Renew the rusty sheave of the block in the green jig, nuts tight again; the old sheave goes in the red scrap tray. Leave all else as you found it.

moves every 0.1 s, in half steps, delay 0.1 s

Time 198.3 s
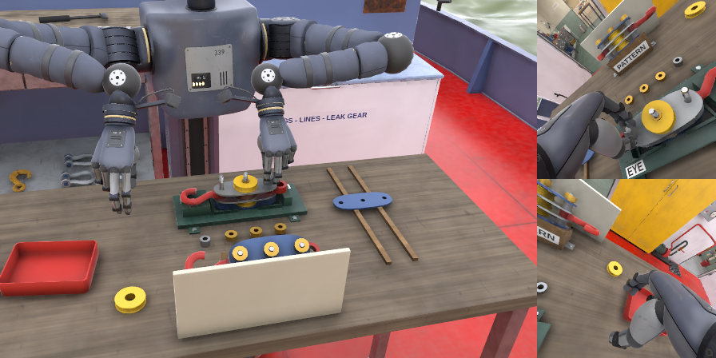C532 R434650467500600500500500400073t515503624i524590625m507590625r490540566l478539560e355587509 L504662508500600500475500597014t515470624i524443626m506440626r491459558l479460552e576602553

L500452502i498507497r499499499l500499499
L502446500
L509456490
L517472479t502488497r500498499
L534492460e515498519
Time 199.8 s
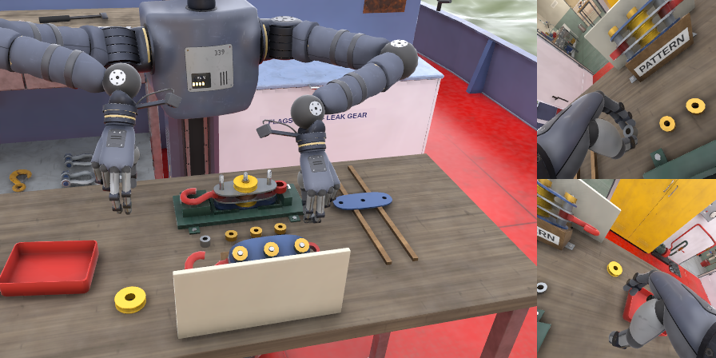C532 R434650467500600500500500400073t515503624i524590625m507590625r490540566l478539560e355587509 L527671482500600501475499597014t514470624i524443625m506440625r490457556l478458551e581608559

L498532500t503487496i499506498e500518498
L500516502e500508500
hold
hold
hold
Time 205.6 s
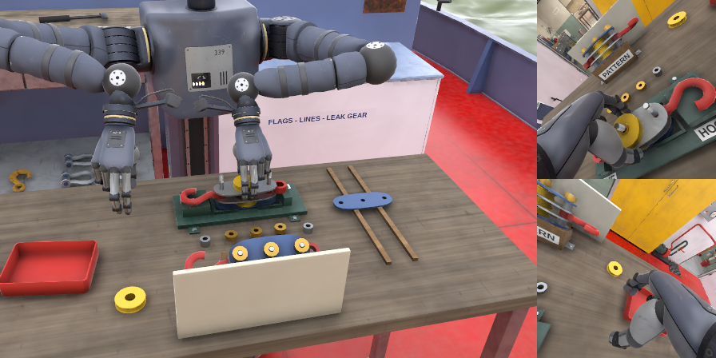C532 R434650467500600500500500400073t515503624i524590625m507590625r490540566l478539560e355587508 L491667505501600498476502597059t515491625i523416626m506418625r490460566l479461560e564604541

Li500504499
Lt500496500i500501500m500502500
Lt501484498i500506499m500507498r500500498l500499498
Lt501473496i499511499m500512497r500500497l500500497
Lt502471495i499514498m500514497l501500497
Lt502471495i499517498m500516497r500500497l501500497
L500498500r500500497
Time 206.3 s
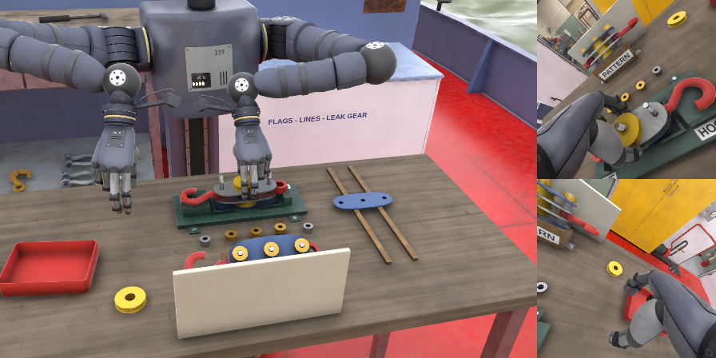C532 R434650467500600500500500400073t515503624i524590625m507590625r490540566l478539560e355587508 L491667505501600498476502597055t515488624i524419625m506419625r490460564l479461557e564604541

L500494500t502470494r500500497l500500498
Lr500500497l500500498
L500494502
Li498515498r500499497l500499498
L500496500
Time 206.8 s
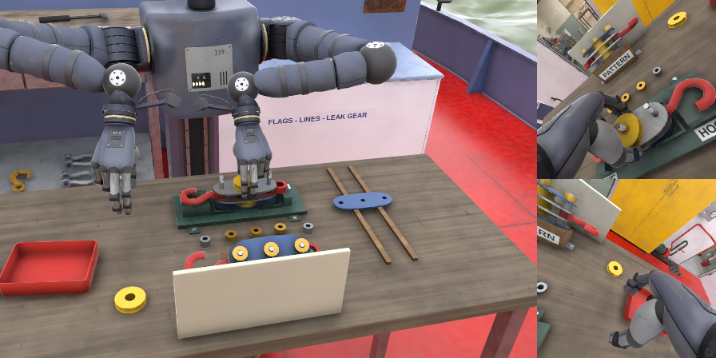C532 R434650467500600500500500400073t515503624i524590625m507590625r490540566l478539560e355587508 L491666505501600498476502597054t515489625i524420626m507420625r490460559l479461554e564604541

hold
Lm499515496r499499499l500499499
L500492502
L500484502
L500476500r500499499l500499499
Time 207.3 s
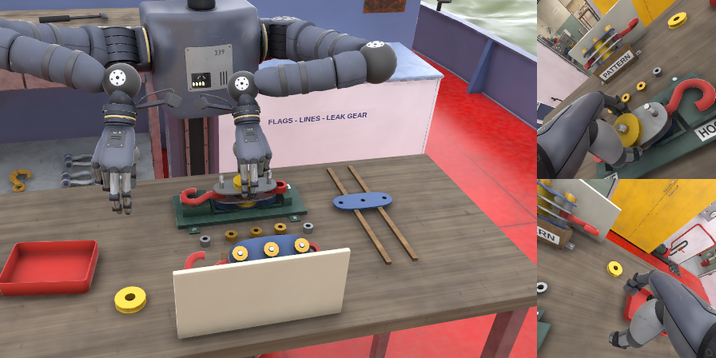C532 R434650467500600500500500400073t515503624i524590625m507590625r490540566l478539560e355587508 L491666505501600498476502597054t515488625i523420626m506419625r490459557l478459552e564604541

L500474500
L500472502
L500474502
L500480500
L500490500
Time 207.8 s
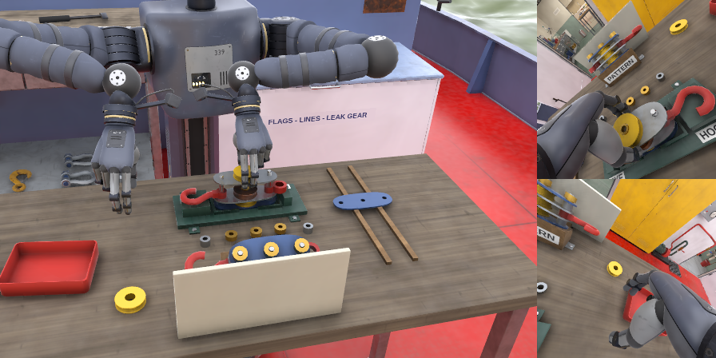C532 R434650467500600500500500400073t515503624i524590625m507590625r490540566l478539560e355587508 L491659505500600498476502597054t515488625i523419626m506419625r490458556l478458551e564600542

hold
hold
L500488500
L500480500e500482504
L500474502
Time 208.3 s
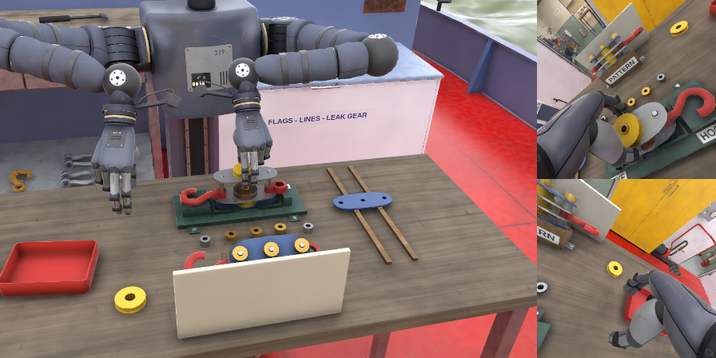C532 R434650467500600500500500400073t515503624i524590625m507590625r490540566l478539560e355587508 L491658505501600498476502597054t515488625i523420626m506420625r490458556l478458551e564599542

L502474500
L512474497
L527474492
L549482487
R504500504 L569492482
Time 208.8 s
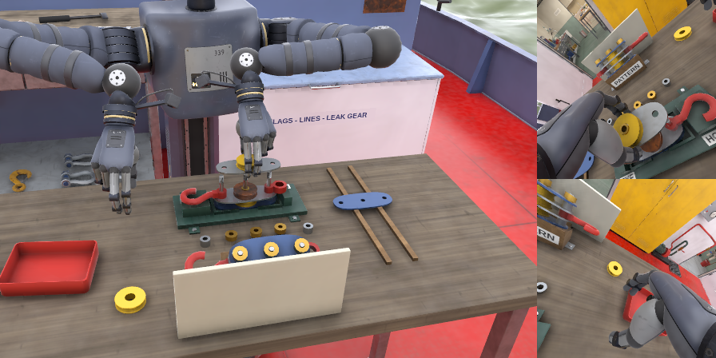C532 R434650467500600500500500400073t515503624i524590625m507590625r490540566l478539560e355587509 L493651504501600498476502597054t515488625i523420626m506420625r490458556l478458551e567595545

R521500515498498500500 L579500481
R540500528498494500500 L581500479e553508559
R564502542500492500500 L581498479e547506559
R581502553500490500500 L581496479e539506556
R591502561500488500500 L581502479500498500500e537512554
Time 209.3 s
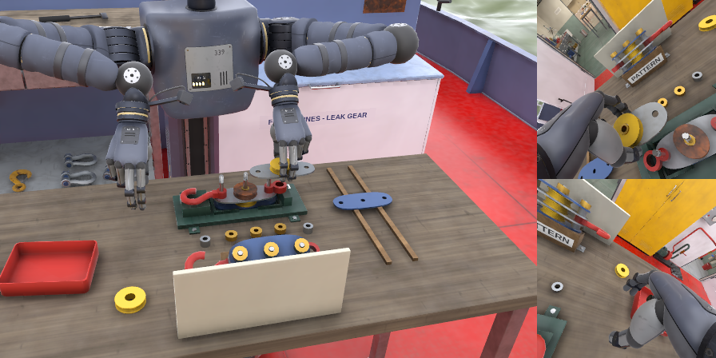C532 R442650472500600500503500400073t515503624i524590625m507590625r490540566l478539560e362584505 L513651498500600498476502597054t515488625i523420626m506420625r490458556l478458551e580598560

R590504563502488500500 L579504479e531514550
R591504561502490500500 L575508478e526516544
R591504561500490498500 L573512478e524516541
R591502561500488498500 L573516480t501470494r500499500e520512539
R591502561500488500500 L571522482
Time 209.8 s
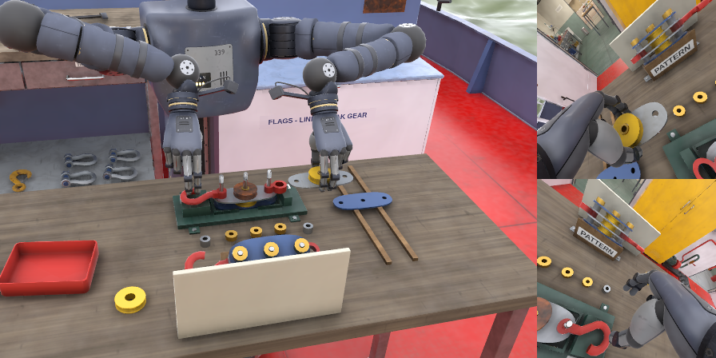C532 R463651487499600500512500401073t515503624i524590625m507590625r490540566l478539560e388575495 L532652493500600498476502597054t515488625i523420626m506420625r490458556l478458551e588602572

R589502559500488500500 L567524482
R583502555500488498500 L563528482
R564502544500492498500 L563530484
R542502530500494500500e554494507 L563530484
R521500517 L563528482
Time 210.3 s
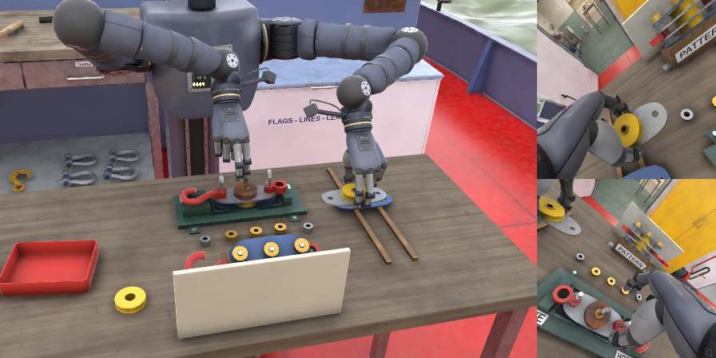C532 R488652503500600499523500403073t515503624i524590625m507590625r490540566l478539560e415573494 L553660487500600498476502597054t515488625i523420626m506420625r490457556l478458551e592606579

R506500506 L561528484
L551524487
L539516488
R498500500 L520508493
L506500498
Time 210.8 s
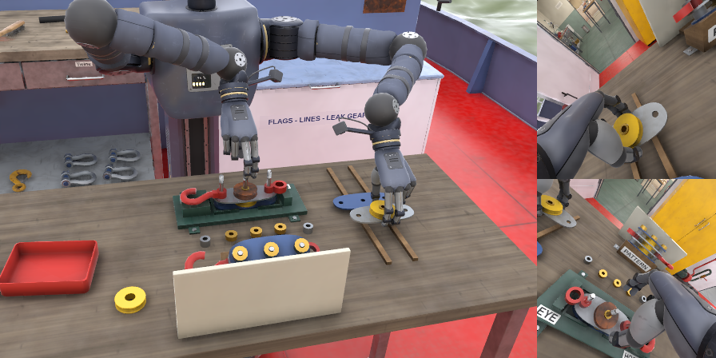C532 R491652505500600500525500403073t515503624i524590625m507590625r490540566l478539560e419573495 L568668483500600499476501597054t515488625i523420626m506419625r490457556l478458551e593610582

hold
hold
hold
hold
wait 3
R500520500
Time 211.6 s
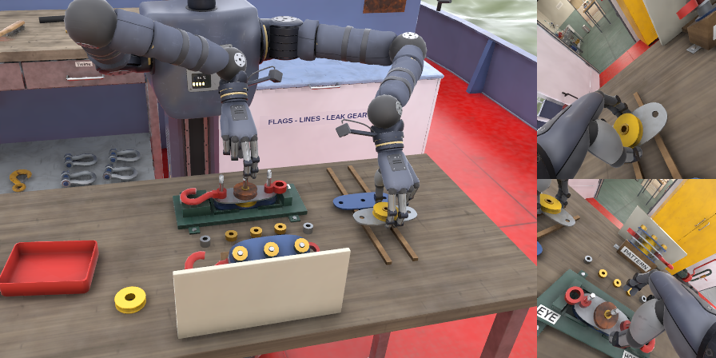C532 R491652505500600500525500403073t515503624i524590625m507590625r490540566l478539560e419573495 L568668483500600498476502597054t515488625i523420626m506419625r490457556l478458551e593610582

R500542500
R500558500
R500562498
R500556500
R500542502
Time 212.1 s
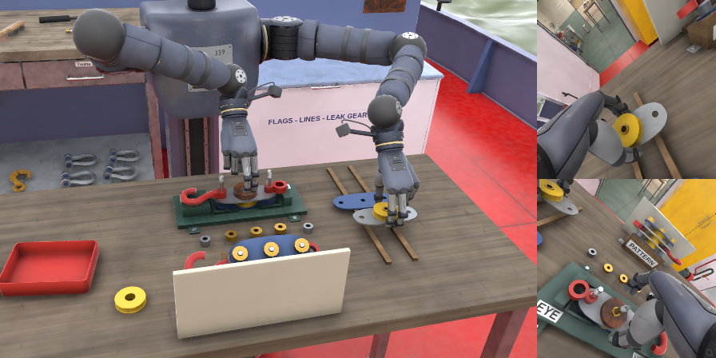C532 R491663505500600500525500403073t515503624i524590625m507590625r490540566l478539560e423579492 L568668483500600498476502597054t515488625i523420626m506419625r490457556l478458551e593610582

R500522500
R500506500
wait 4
R500498502
hold
hold
